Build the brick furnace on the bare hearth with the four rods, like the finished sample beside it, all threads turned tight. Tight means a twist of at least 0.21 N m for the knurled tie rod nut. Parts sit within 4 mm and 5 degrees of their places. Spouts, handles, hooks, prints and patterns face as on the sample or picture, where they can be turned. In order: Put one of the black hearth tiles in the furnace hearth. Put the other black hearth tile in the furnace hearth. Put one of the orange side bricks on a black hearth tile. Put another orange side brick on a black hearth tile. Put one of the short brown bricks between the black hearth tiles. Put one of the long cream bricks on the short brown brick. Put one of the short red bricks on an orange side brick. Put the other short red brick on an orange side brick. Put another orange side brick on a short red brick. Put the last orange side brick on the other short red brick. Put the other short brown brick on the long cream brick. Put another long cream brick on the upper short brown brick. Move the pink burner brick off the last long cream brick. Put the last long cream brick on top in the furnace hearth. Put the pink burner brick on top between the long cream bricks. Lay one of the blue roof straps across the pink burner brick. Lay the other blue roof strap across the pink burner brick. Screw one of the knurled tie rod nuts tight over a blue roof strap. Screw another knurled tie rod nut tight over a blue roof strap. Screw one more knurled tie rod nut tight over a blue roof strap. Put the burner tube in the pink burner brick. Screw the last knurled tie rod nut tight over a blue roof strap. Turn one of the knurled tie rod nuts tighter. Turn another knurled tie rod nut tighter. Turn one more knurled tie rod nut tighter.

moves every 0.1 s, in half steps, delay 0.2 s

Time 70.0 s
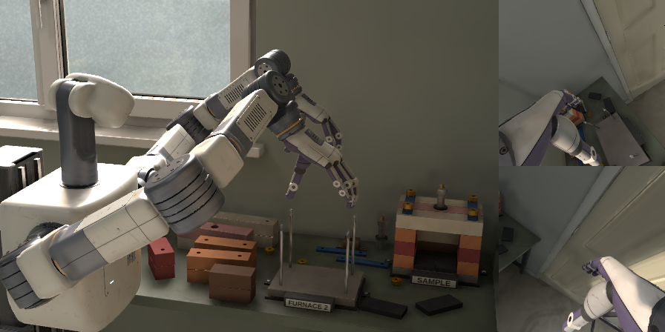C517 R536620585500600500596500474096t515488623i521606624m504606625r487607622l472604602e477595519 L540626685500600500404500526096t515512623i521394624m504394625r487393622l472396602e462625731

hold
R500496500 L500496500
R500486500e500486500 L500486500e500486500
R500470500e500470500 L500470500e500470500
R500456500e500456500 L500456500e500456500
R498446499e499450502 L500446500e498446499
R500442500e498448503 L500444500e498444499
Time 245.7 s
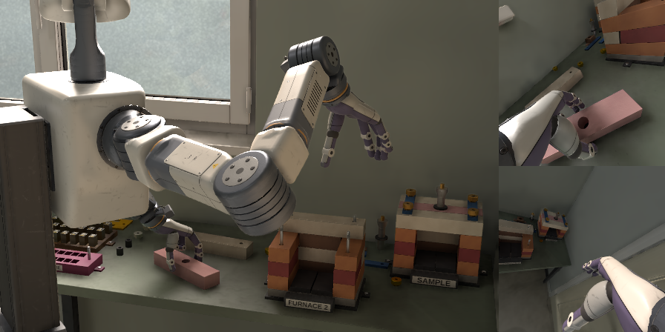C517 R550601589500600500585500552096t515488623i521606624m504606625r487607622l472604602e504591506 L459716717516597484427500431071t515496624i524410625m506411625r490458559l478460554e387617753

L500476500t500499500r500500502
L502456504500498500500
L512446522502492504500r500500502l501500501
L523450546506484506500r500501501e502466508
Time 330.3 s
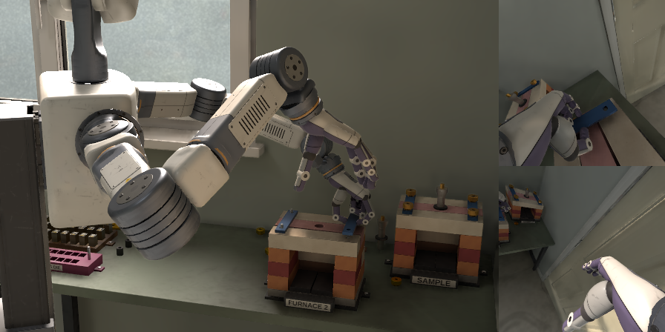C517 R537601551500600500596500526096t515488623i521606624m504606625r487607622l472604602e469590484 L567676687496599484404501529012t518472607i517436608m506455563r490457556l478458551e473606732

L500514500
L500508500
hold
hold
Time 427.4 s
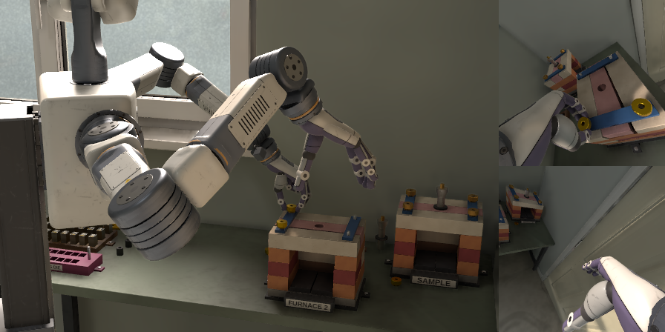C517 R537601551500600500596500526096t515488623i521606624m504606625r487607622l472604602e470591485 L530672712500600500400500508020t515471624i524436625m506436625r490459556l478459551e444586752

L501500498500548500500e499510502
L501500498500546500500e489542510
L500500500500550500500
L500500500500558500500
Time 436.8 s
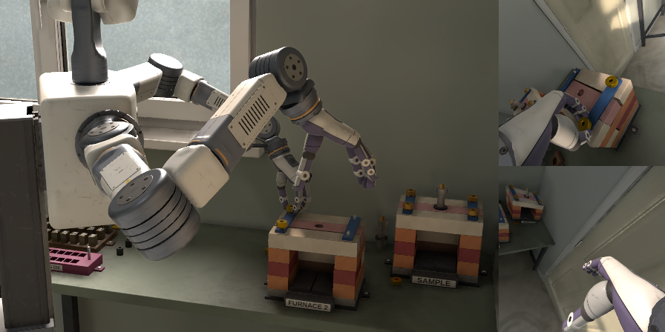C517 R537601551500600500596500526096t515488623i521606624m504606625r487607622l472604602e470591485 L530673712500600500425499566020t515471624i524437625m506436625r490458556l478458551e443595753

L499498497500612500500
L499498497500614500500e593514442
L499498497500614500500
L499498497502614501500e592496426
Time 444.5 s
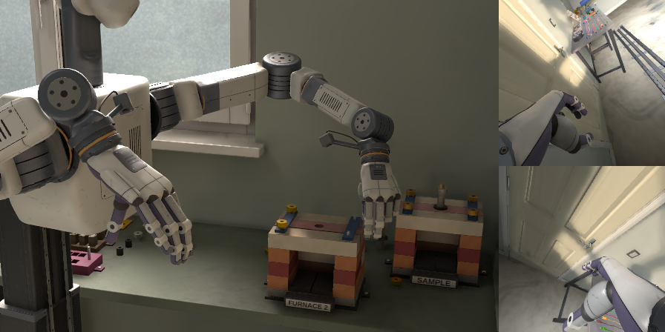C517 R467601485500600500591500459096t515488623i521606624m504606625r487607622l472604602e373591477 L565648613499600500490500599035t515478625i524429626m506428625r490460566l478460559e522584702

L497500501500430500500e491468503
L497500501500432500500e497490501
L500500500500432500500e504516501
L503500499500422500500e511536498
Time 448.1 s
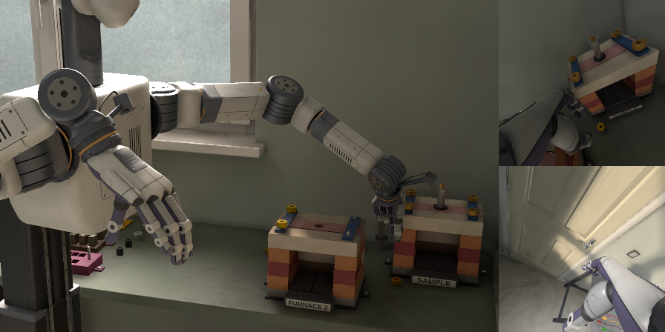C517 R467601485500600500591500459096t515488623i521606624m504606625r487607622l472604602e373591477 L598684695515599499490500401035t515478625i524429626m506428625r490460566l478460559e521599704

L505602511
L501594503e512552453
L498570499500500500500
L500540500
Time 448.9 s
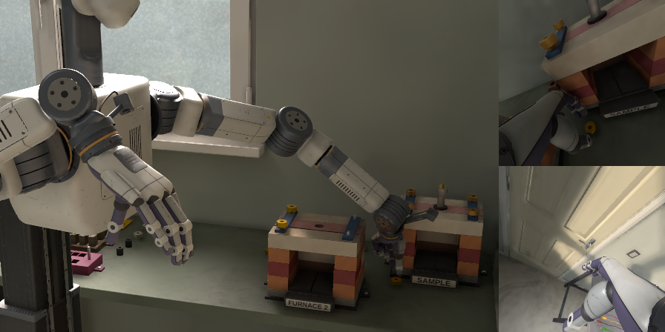C517 R467601485500600500591500459096t515488623i521606624m504606625r487607622l472604602e373591477 L600710700516599500500500400035t515478625i524429626m506428625r490460566l478460559e526616690

L501514503502500501500
L501528503
L499536502
L502532501
L502530501
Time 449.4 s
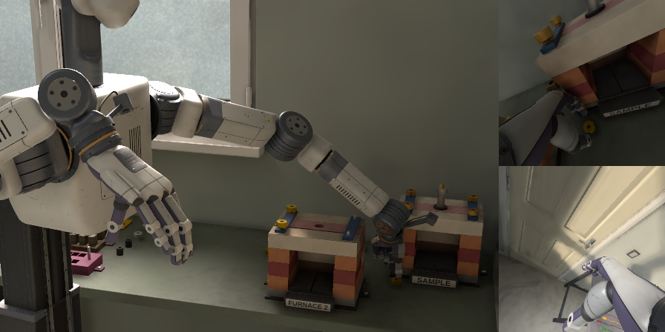C517 R467601485500600500591500459096t515488623i521606624m504606625r487607622l472604602e373591477 L600713700515599500500500400035t515478625i524429626m506428625r490460566l478460559e526618688

L500526500
L498516499
hold
L500500500
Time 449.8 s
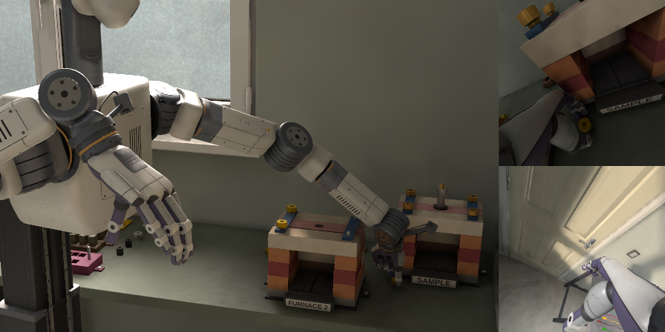C517 R467601485500600500591500459096t515488623i521606624m504606625r487607622l472604602e373591477 L600720700515599500500500400035t515478625i524429626m506428625r490460566l478460559e525624684

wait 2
Lt500494500i500506500m500505500
hold
Lt500494500i500506500m500505500
Lt500495500i500506500m500505500
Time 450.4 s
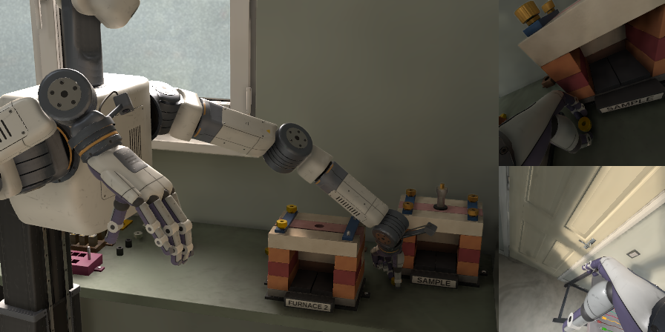C517 R467601485500600500591500459096t515488623i521606624m504606625r487607622l472604602e373591477 L600720700515599500500500400030t515475625i524431626m506430625r490460566l478460559e525625683

Lt500499500i500504500m500505500
Li500501499m500505500
Lt500494499i499504499m500501500
Lt501485496i499507498m500503498r500500498l501500499
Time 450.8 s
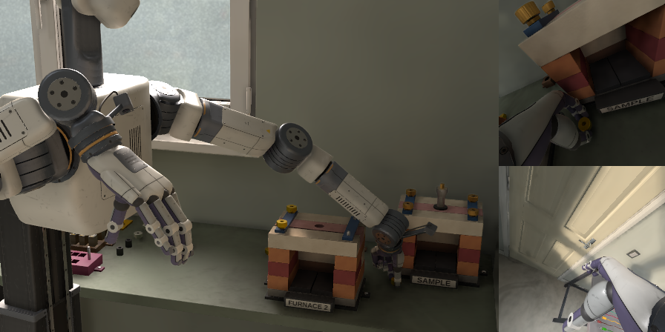C517 R467601485500600500591500459096t515488623i521606624m504606625r487607622l472604602e373591477 L600720700516599500500500400023t515473625i524436626m506436625r490460566l478460559e525624683

Lt501482495i499509498m500505498r500500497l501500497
Lm500506497
L500490500i499510497r500500497
L500470500i498510497r500500497l500500498
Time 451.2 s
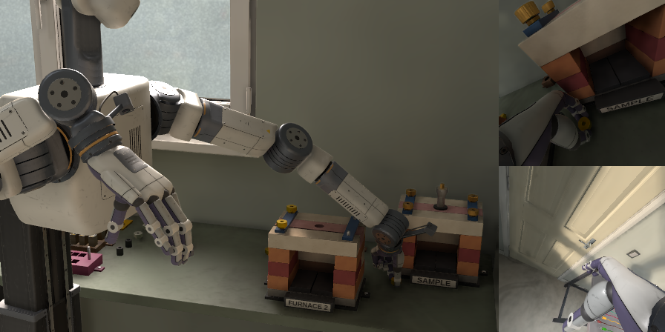C517 R467601485500600500591500459096t515488623i521606624m504606625r487607622l472604602e373591477 L600720700515599500500500400020t515471625i524436626m506435625r490460564l479460557e525624683

L502448501t502485496l500500498
L499434502r500500497l500499498
L500428500t503483495i498510497m499507498l500499498
L500426500t503480494i498511497m499508497r500499497l500499498e496444538
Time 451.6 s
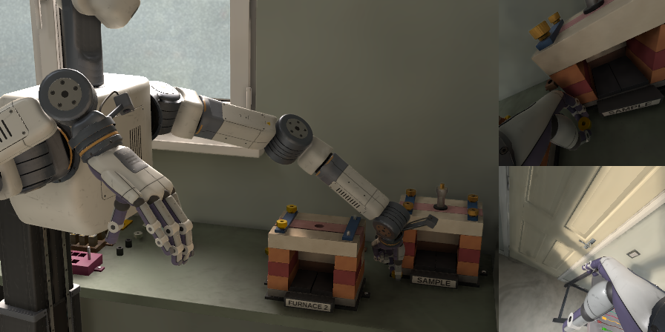C517 R467601485500600500591500459096t515488623i521606624m504606625r487607622l472604602e373591477 L600715700516599500500500400020t515471625i524436626m507436625r490460561l479460555e525620687

L498428499t503478493i498512496m499509497l500499498e497448534
L497428498r500499498l500499498e492450533
L490422493500504500500t502479493i498513496
L482412488500508500500r499499499
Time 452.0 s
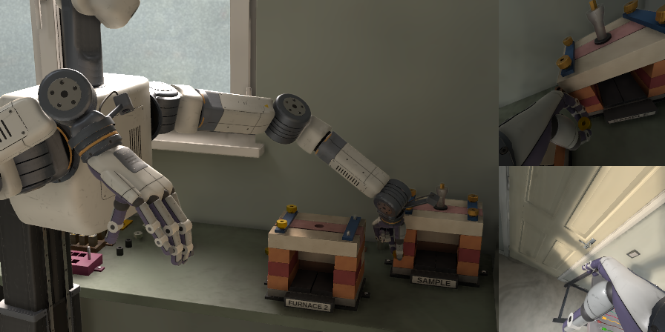C517 R467601485500600500591500459096t515488623i521606624m504606625r487607622l472604602e373591477 L600698700516599500500501400019t515471625i524436626m506436625r490459558l478459552e525609695

L468406479500512500500
L458402470499518502500
L441414459499524502500r500499499
Re501500498 L426432449500530500500e454468559
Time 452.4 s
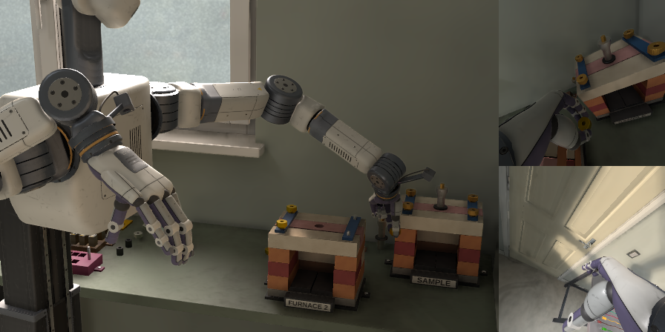C517 R467601485500600500591500459096t515488623i521606624m504606625r487607622l472604602e373591477 L596681697516599500493501400019t515471625i524436626m505436625r490458557l478458551e521599705

L415454440500534500500
L407472434499538502500
L407484434499538502500
L410488436499536502500
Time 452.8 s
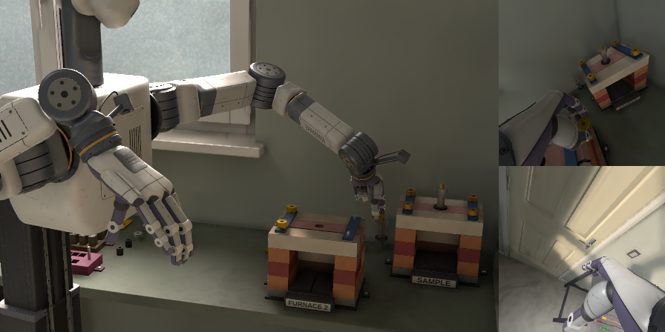C517 R467601485500600500591500459096t515488623i521606624m504606625r487607622l472604602e373591477 L581668686516599496473501404019t515471625i524436626m505436625r490458556l478458551e511593717

L427496447500530500500
L453512467499518502500
L481518485499508502500
L496512495
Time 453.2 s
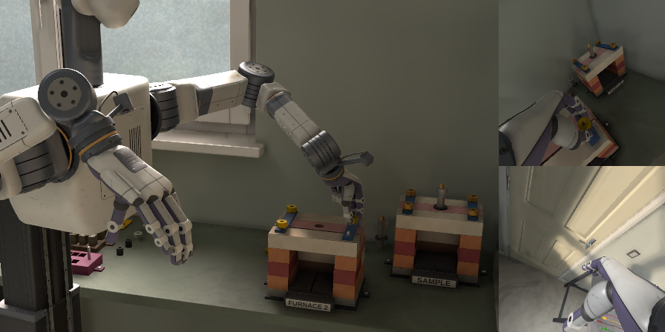C517 R467601485500600500591500459096t515488623i521606624m504606625r487607622l472604602e373591477 L564666675514599493452501413019t515471625i524436626m505436625r490458556l478458551e505593724

hold
hold
hold
L499504502
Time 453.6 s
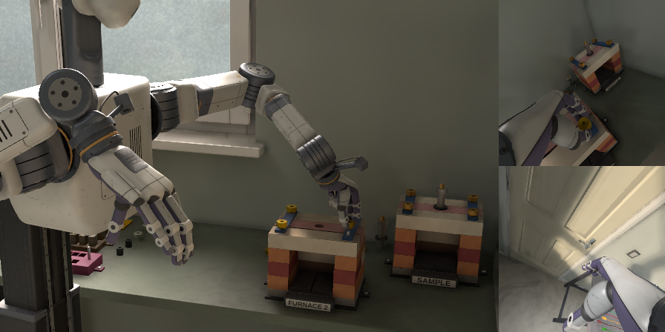C517 R467601485500600500591500459096t515488623i521606624m504606625r487607622l472604602e373591477 L563668674514599492450500413019t515471625i524436626m505436625r490458556l478458551e505594724

L500508500
L500510500
L500508500
hold
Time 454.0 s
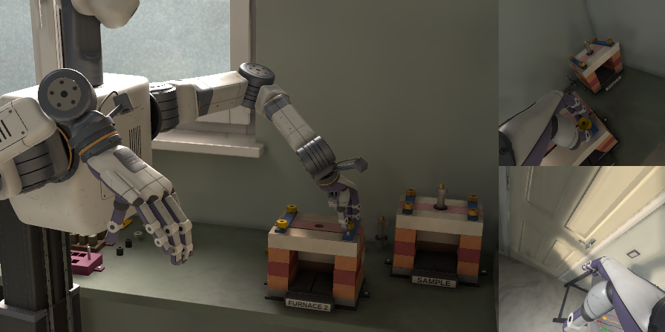C517 R467601485500600500591500459096t515488623i521606624m504606625r487607622l472604602e373591477 L563669674513599492450500413019t515471625i524436626m505436625r490458556l478458551e505594724

hold
hold
L500502500
L500506500
L500508500
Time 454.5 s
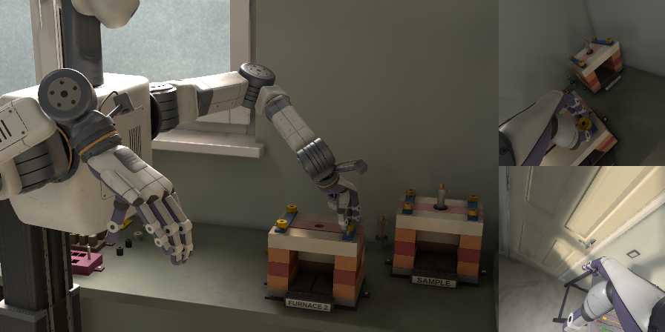C517 R467601485500600500591500459096t515488623i521606624m504606625r487607622l472604602e373591477 L563670674513599492450500413019t515471625i524436626m505436625r490458556l478458551e505594723

L500506500
L500504500
hold
hold
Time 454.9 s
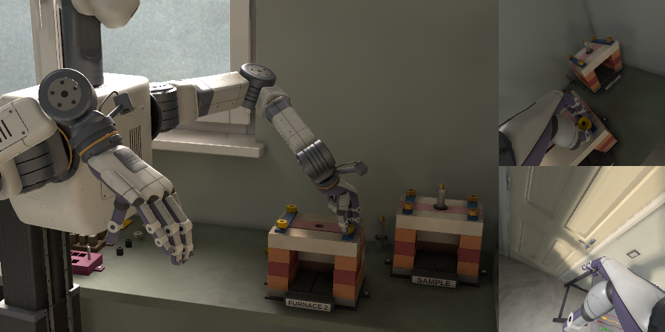C517 R467601485500600500591500459096t515488623i521606624m504606625r487607622l472604602e373591477 L563671674514599492450500413019t515470625i524436626m505436625r490458556l478458551e505595723

L498500499
hold
hold
L501500498504500508500
L502500497509500515500t502481494m501509496r500499500e522490481
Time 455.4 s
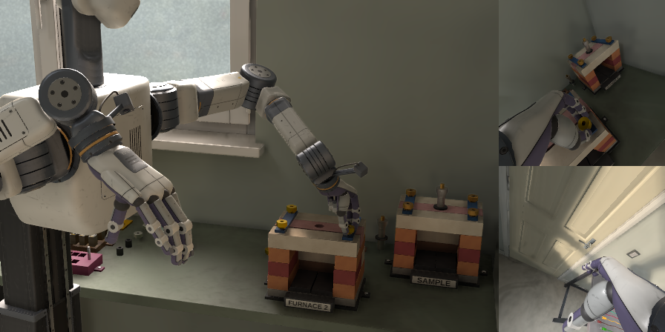C517 R467601485500600500591500459096t515488623i521606624m504606625r487607622l472604602e373591477 L563672674514599492450500413019t515470624i524436626m505436625r490458556l478458551e505595723

L504500498511500519500
L504500498510504518500
L502500497507518512500t502481494i498512496m499508496
L501500498504538505500
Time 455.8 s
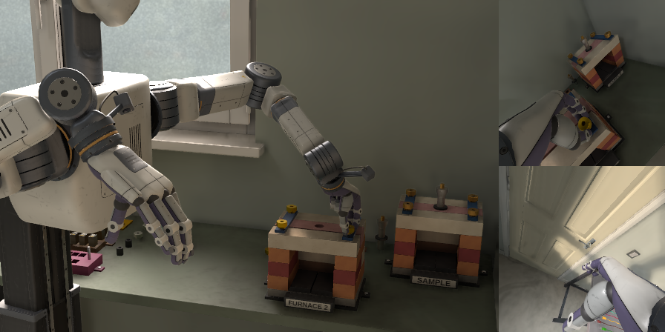C517 R467601485500600500591500459096t515488623i521606624m504606625r487607622l472604602e372590477 L563672674504600498450500413019t515471625i524437626m507436625r490457556l478458551e509593720

L501500498502568501500
L500500500500594500500
L498500499500608500500
L498500499500610500500
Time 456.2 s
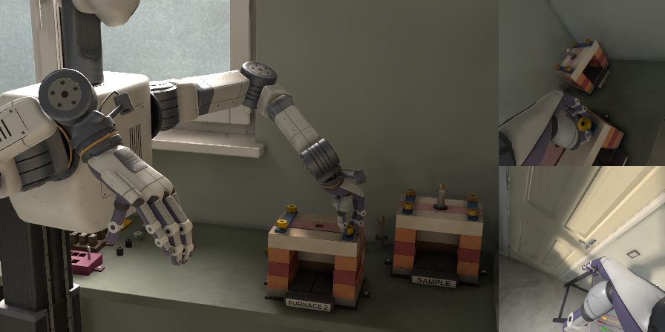C517 R467601485500600500591500459096t515488623i521606624m504606625r487607622l472604602e372590477 L563672674500600500424500435019t515471625i524437626m506436625r490457556l478458551e506594723

L498500499500602500500e420514546
L498500499500596500500
L498500499500588500500
L498500499498578499500
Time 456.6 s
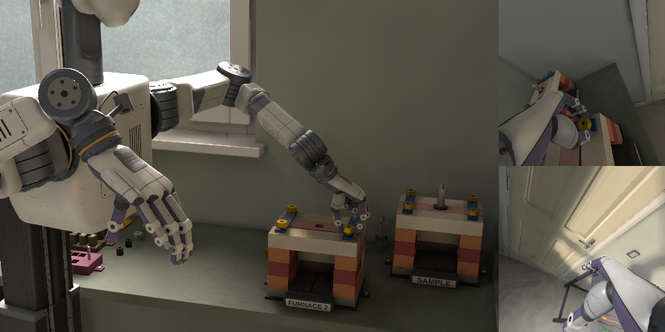C517 R467601485500600500591500459096t515488623i521606624m504606625r487607622l472604602e373591477 L563672674500600501400500501019t515471625i524437626m506436625r490457556l478458551e490595734

L498500499497570501500
L500500500500568500500
L501500498500566500500
L499500497500566500500
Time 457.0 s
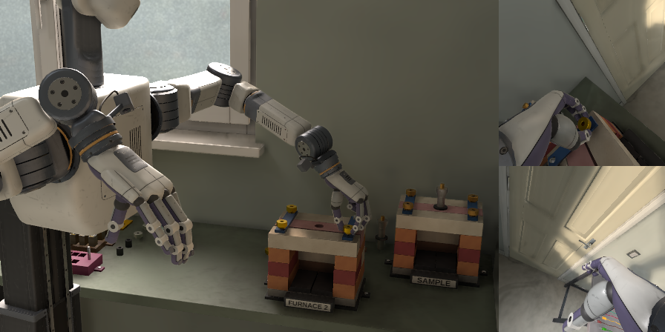C517 R467601485500600500591500459096t515488623i521606624m504606625r487607622l472604602e373591477 L563672674500600500414500551019t514471624i524437626m506436625r490457556l478458551e483596737

L499500497500568500500
L498500499500574500500
L499500497500582500500
L499500497500592500500
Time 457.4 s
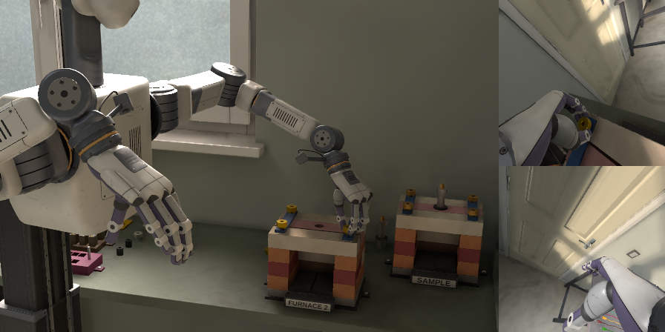C517 R467601485500600500591500459096t515488623i521606624m504606625r487607622l472604602e373591477 L563672674500600500446500584019t515471625i524437625m506436625r490457556l478458551e486596736

L499500497500602500500e575492456
L499498497498608499500
L499498497500614500500e587492433
L499500497500612500500
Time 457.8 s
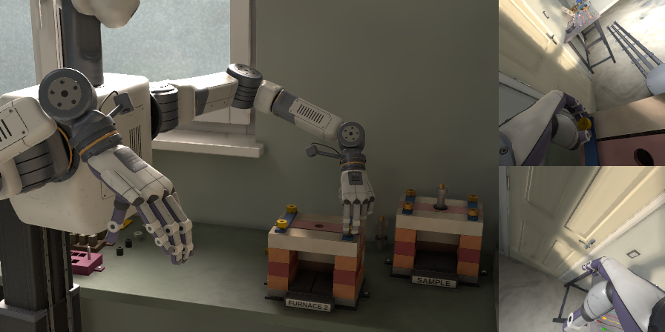C517 R467601485500600500591500459096t515488623i521606624m504606625r487607622l472604602e373591477 L563672674500600500507500600019t515471625i524437625m506436625r490457556l478458551e497596730

L499498497502614501500
L498498499502612501500t502481494i498511497m501506498e567496427
L498500499502612501500
L498498499503614499500
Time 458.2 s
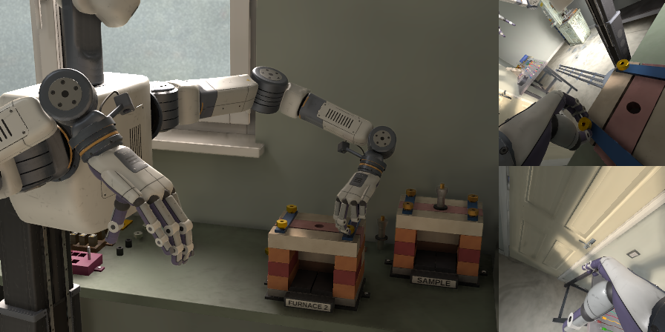C517 R467601485500600500591500459096t515488623i521606624m504606625r487607622l472604602e373591477 L563672674500600499574501567019t516472625i524437625m506437624r490457556l478458551e512595716

L498500499503612499500e532494451
L500500500502602501500
L500498500502578501500
L500498500501550498500e506488487
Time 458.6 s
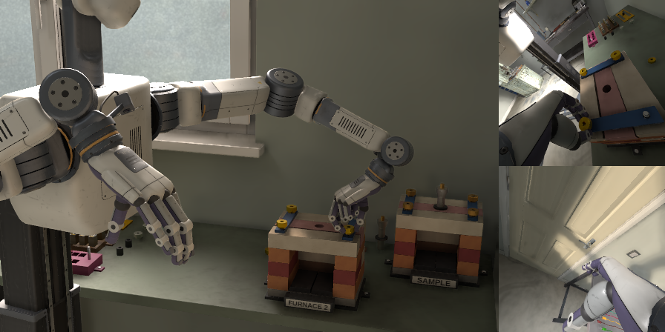C517 R467601485500600500591500459096t515488623i521606624m504606625r487607622l472604602e373591477 L563672674500600499600500497020t517472625i524437626m507437625r490457556l478458551e522595704

L500498500501524498500
Lt499481494
hold
hold
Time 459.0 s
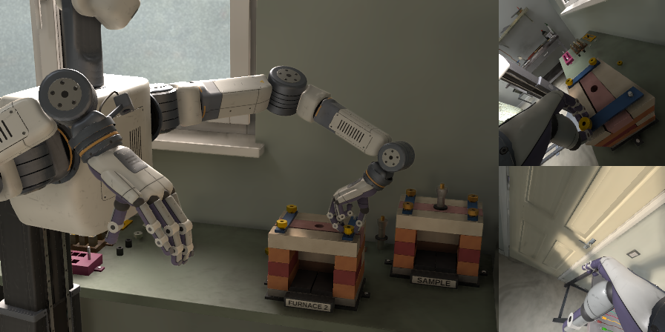C517 R467601485500600500591500459096t515488623i521606624m504606625r487607622l472604602e373591477 L563672674499600500594501467020t517472625i524437626m507437625r490457556l478458551e524593701

L500500500500498500500t500488497i498507498m500504498
L498500499500492500500t501498500i500501500m500501500
L498500499500474500500t501502500i500498500m500499500
L500500500501452498500t501504500i500496500m500496500
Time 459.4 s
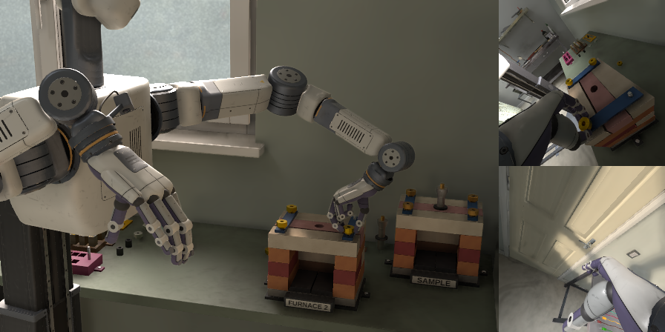C517 R467601485500600500591500459096t515488623i521606624m504606625r487607622l472604602e373591477 L563672674499600500595501468020t516472625i524437626m507436625r490457556l478458551e524593701

L500500500501424498500t500504500i500495500m500495500
L500500500500402500500i500497500e479506536
L501500503498390499500t500501500i500497500m500499500r500501502l500501501
L501500503498386499500t499499499i499499499r500502506l500500503
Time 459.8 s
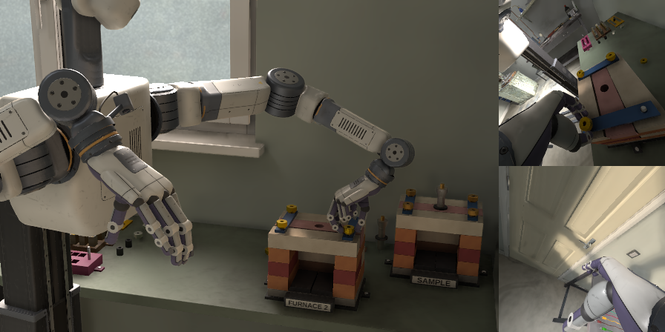C517 R467601485500600500591500459096t515488623i521606624m504606625r487607622l472604602e373591477 L563672673500600501600500506029t516476625i524432626m507432625r490457556l478458551e522594703

L499500502498386499500m499500500r500501504l500501503e446502572
L497500501500386500500r500503504l501503504
L497500501498386499500r500502504l501502504
L497500501498386499500i500501500
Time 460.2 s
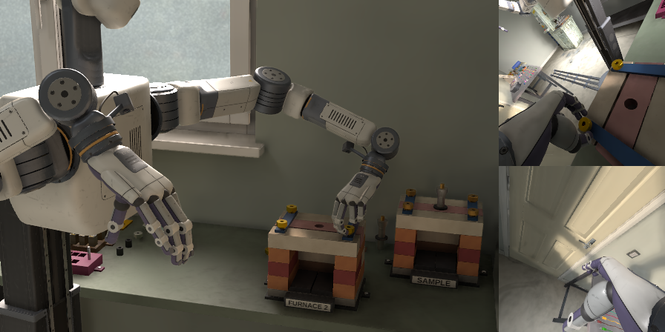C517 R467601485500600500591500459096t515488623i521606624m504606625r487607622l472604602e373591477 L563672674500600500567500574030t516476624i524431625m507431625r490458561l478459554e514595714

L499500502498386499500l500500502
L500500500498390499500r500499502l500500502
L500500500499402497500
L498500499501414498500
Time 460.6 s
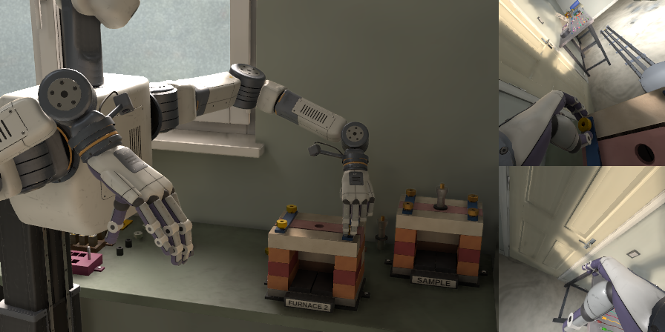C517 R467601485500600500591500459096t515488623i521606624m504606625r487607622l472604602e373591477 L563672674499600500494500600029t515476624i524431625m506431625r490461565l479461558e499596728

L499500497501420498500
L499498497498426499500
L499498497498432499500
L498500499500434500500
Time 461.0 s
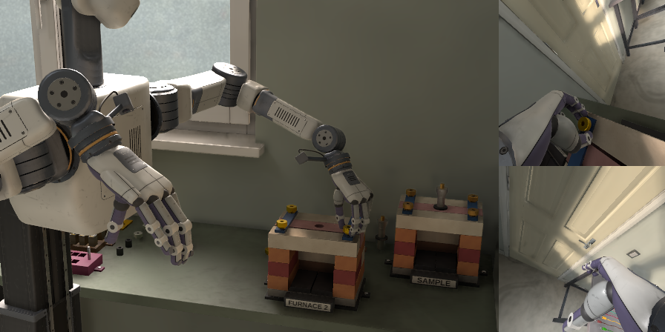C517 R467601485500600500591500459096t515488623i521606624m504606625r487607622l472604602e373591477 L563672674500600501439499579029t515476624i524432625m506431625r490460566l479461559e487596735

L501500498500430500500
L503500499500430500500
L503500499500428500500
L502500501501422498500
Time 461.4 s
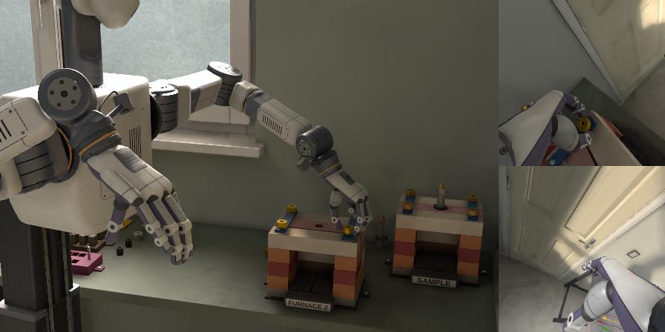C517 R467601485500600500591500459096t515488623i521606624m504606625r487607622l472604602e373591477 L563672674499600500410499544029t515476624i524432625m506431625r490460566l479461559e483596737

L502500501501410498500
Re500500500 L503498499499400497500e565496463
L501500498500392500500
L503498499500388500500
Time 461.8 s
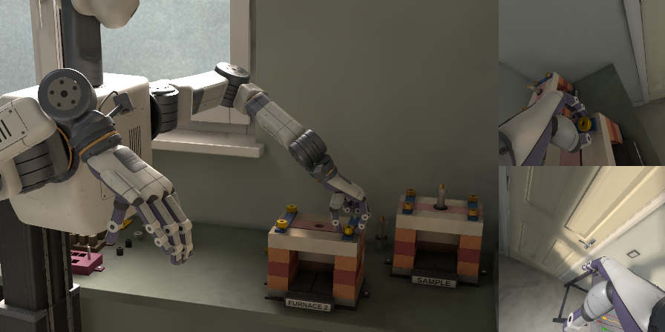C517 R467601485500600500591500459096t515488623i521606624m504606625r487607622l472604602e373591477 L563672674500600500401500489029t515476624i524432625m506431625r490460566l479461559e488596734

L500502500502386501500
L500500500502384501500
L500500500501384503500e578498425
L500500500501386503500
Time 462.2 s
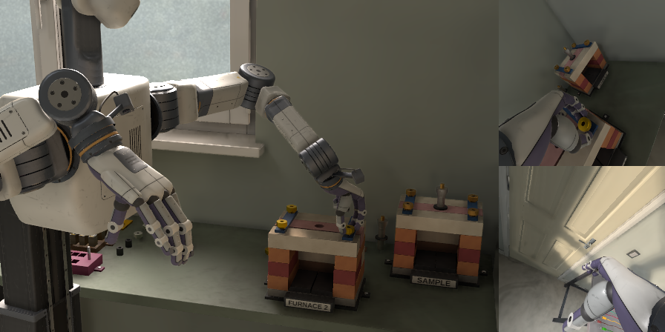C517 R467601485500600500591500459096t515488623i521606624m504606625r487607622l472604602e373591477 L563671674501600500436500423029t515476624i524432625m506431625r490460566l479461559e505595724

L500500500501386503500
L498502499501396503500
L500502500500422500500e526506464
L500502500500452500500
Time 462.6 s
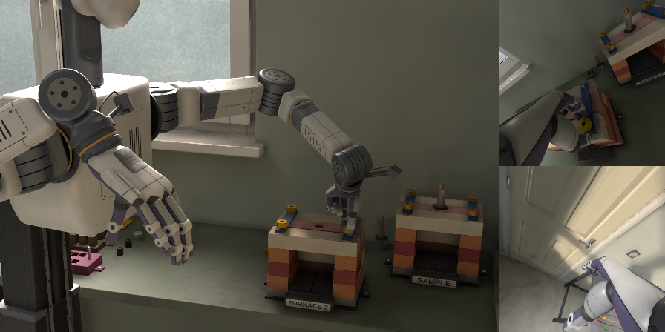C517 R467601485500600500591500459096t515488623i521606624m504606625r487607622l472604602e373591477 L563671674500600500500500400029t515476624i524432625m506431625r490460566l479461559e517596710

L499500502500478500500
hold
L500500500
hold
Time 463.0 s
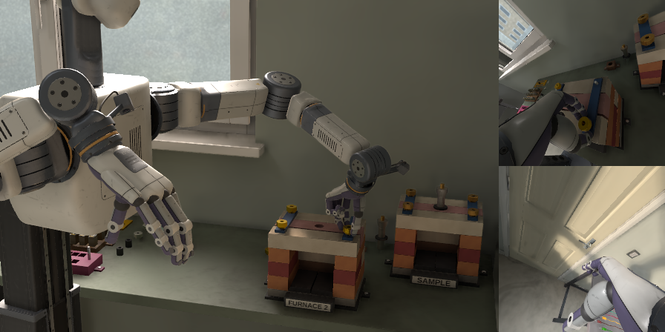C517 R467601485500600500591500459096t515488623i521606624m504606625r487607622l472604602e373591477 L563672674500600500539500408029t515476624i524432625m506431625r490460566l479461559e521597706

Lt500498500i500503500m500503500
Lt500496500i500504500m500505500
Li500504500
L500500500500502500500t500496500i500499500m500505500
L500500500500504500500t500498500i500501500m500501500
L500500500500516500500t500492498i499504499m500504498r500500498l500500499
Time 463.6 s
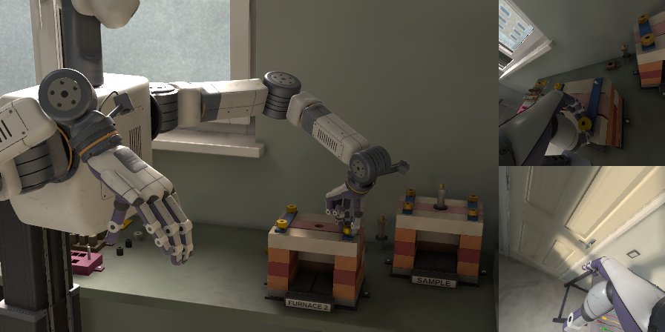C517 R467601485500600500591500459096t515488623i521606624m504606625r487607622l472604602e373591477 L563672674500600500538500408024t515473624i524434625m506435625r490460566l479461559e521597706

L500500500500532500500t501489497i499506498m500505497r500500497l501500497
L500500500500560500500t500491498i500505499m500504498
L500500500500588500500t500490497m500504498r500500497l501499497
L500500500500606500500m500505498r500500497l501499498e460488553
